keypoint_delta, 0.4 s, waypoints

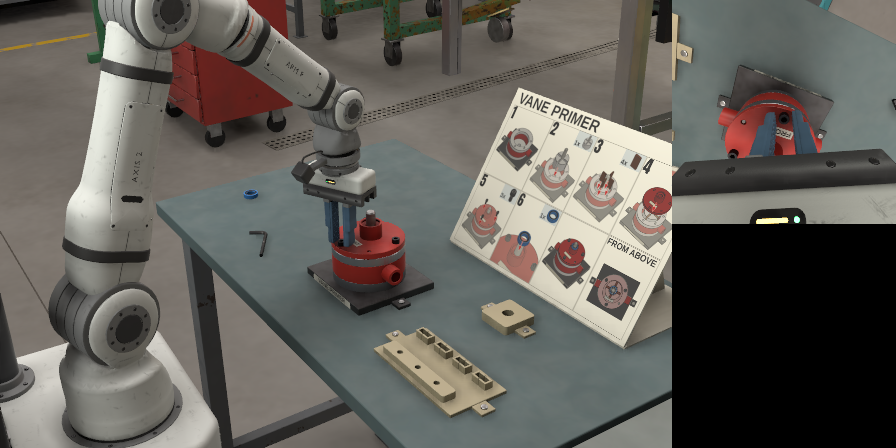R -21 680 1312, 0 100 -1, -84 0 55, 19. Camera 1632, -2 45 89, 100 4 0

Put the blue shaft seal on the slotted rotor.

R483465534527500488473500510
